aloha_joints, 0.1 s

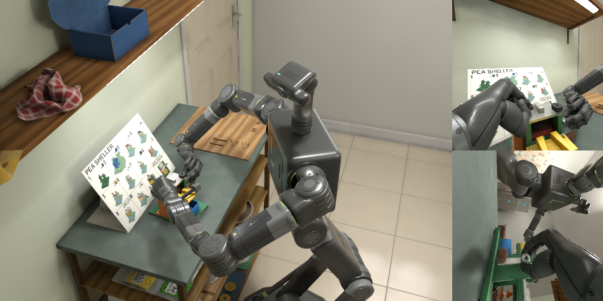R joints 57 68 -99 71 2 91 -12, 362 -306 88, 47 84 -29, -72 55 42, 13, tips 14 32 124, 24 60 125, 6 60 125, -10 43 56, -22 41 51. L joints 70 16 -96 87 -112 -6 -142, 436 -201 167, -14 -81 -57, -63 52 -58, 0, tips 21 -44 80, 18 -48 125, 6 -44 74, -10 -40 66, -22 -39 59. Torso joints 367. Base. Camera 406 1268 1382, -11 -80 -59, -99 16 -3
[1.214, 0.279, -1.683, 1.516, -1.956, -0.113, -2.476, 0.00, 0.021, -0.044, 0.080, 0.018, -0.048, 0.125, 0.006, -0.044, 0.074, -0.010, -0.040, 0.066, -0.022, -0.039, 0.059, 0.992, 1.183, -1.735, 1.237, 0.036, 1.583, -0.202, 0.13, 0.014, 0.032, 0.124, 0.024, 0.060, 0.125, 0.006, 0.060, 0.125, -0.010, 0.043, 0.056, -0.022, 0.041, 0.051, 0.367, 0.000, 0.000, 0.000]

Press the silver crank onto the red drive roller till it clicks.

[1.213, 0.280, -1.682, 1.517, -1.956, -0.113, -2.476, 0.00, 0.021, -0.044, 0.080, 0.017, -0.049, 0.124, 0.006, -0.044, 0.074, -0.010, -0.040, 0.067, -0.022, -0.039, 0.059, 0.996, 1.177, -1.733, 1.239, 0.037, 1.574, -0.195, 0.00, 0.015, 0.051, 0.118, 0.022, 0.050, 0.122, 0.005, 0.049, 0.120, -0.010, 0.043, 0.056, -0.021, 0.041, 0.051, 0.367, 0.000, 0.000, 0.000]
